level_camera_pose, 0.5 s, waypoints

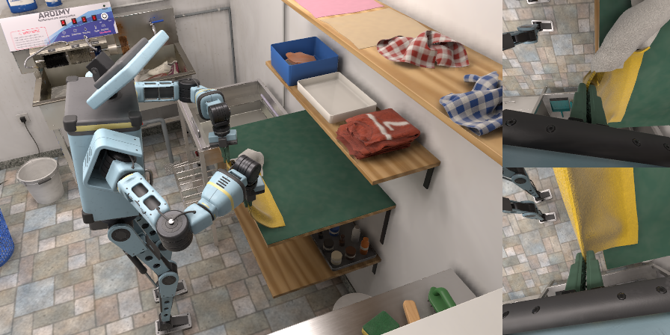R -68 1056 1077, -5 97 22, 95 -2 30, 4. L -157 1055 1339, 7 98 -17, 100 -6 5, 3. Base. Camera 2092, -3 64 77, 100 5 0
R483764519495597522595498530004 L461764585507598483600494505003 B500500500

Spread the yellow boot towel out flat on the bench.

R480764518495598521595498530000 L457764584506598483600495505000
